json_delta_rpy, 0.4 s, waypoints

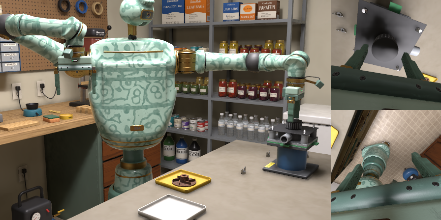R 362 -242 332, 0 0 -100, 0 -100 0, 110. L 429 570 213, 0 -1 -100, 71 -70 1, 76. Base. Camera 1687 -214 493, -96 21 -18, 22 98 0

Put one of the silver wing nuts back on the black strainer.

{"right": {"position": {"x": 0.2, "y": -0.2, "z": -0.2}}, "left": {"position": {"x": 0.6, "y": -76.9, "z": 27.6}, "rotation": {"roll": 0.1, "pitch": 0.4, "yaw": -1.3}, "grip": 0.49}, "base": {"forward": 0.1, "left": 0.0, "turn_left": 0.0}}
